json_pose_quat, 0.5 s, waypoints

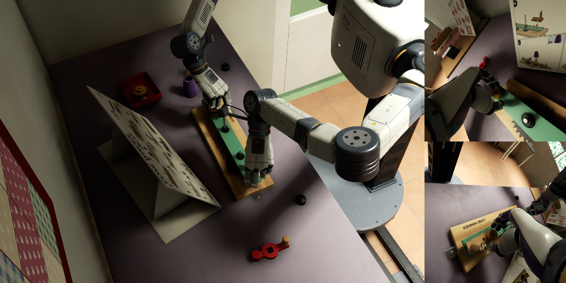R 524 -118 82, 15 4 -99, -56 82 -5, 35, tips 15 22 124, 24 71 125, 6 72 125, -10 40 66, -21 39 60. L 526 158 70, 1 -1 -100, -47 -88 1, 35, tips 15 -22 124, 23 -72 126, 7 -72 125, -10 -40 66, -21 -39 60. Base. Camera 866 853 1252, -19 -57 -80, -92 39 -6
{"right": {"position": [0.524, -0.118, 0.082], "rotation": [0.077, -0.297, 0.952, -0.003], "gripper": 0.035, "thumb": [0.015, 0.022, 0.124], "index": [0.024, 0.071, 0.125], "middle": [0.006, 0.072, 0.125], "ring": [-0.010, 0.040, 0.066], "little": [-0.021, 0.039, 0.060]}, "left": {"position": [0.526, 0.158, 0.070], "rotation": [0.005, 0.970, -0.244, 0.004], "gripper": 0.035, "thumb": [0.015, -0.022, 0.124], "index": [0.023, -0.072, 0.126], "middle": [0.007, -0.072, 0.125], "ring": [-0.010, -0.040, 0.066], "little": [-0.021, -0.039, 0.060]}, "base": [0.000, 0.000, 0.000]}

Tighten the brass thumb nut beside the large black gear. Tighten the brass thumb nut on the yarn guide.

{"right": {"rotation": [0.070, -0.667, 0.742, 0.029], "thumb": [0.015, 0.021, 0.124]}, "left": {"position": [0.525, 0.157, 0.070], "rotation": [0.000, 0.981, 0.193, -0.002], "thumb": [0.015, -0.021, 0.124], "index": [0.024, -0.072, 0.126]}}
